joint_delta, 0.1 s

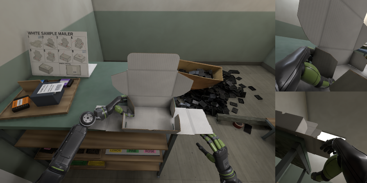R joints -6 3 37 71 135 -86 -120, 390 -302 783, 86 50 -8, 7 4 100, 74, tips 15 2 124, 21 91 125, 4 92 125, -13 91 121, -28 93 108. L joints 15 18 -17 95 83 -39 -4, 520 39 872, 8 -89 -44, -91 11 -40, 78, tips 27 -3 125, 21 -98 126, 4 -95 125, -12 -91 122, -27 -91 108. Torso joints 382. Base. Head 1 42. Camera 103 2 1358, 74 2 -67, 2 -100 0

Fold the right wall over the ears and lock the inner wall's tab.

R500500500503500502502499t500500500i500500500m500500500l500500500 L494495499495502505480506t487506499i500502500m500500500r500499500l500498499 B500500500
